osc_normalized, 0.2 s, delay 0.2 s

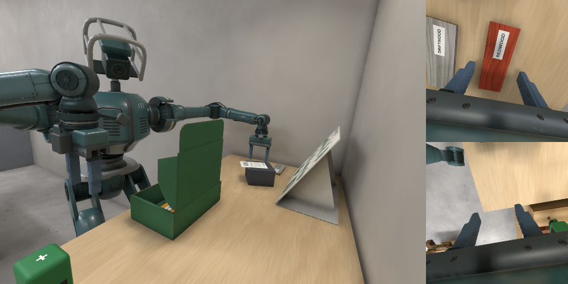R 446 -248 167, -3 -1 -100, 97 24 -3, 60. L 420 576 51, -1 0 -100, -97 -23 1, 74. Base. Camera 897 -364 360, -64 74 -22, 75 66 6

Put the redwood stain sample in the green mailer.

[0.000, 0.000, 0.000, 0.000, 0.000, 0.000, -0.09, 0.000, 0.000, -0.060, -0.001, 0.005, 0.000, 0.11, 0.000, 0.000, 0.000]
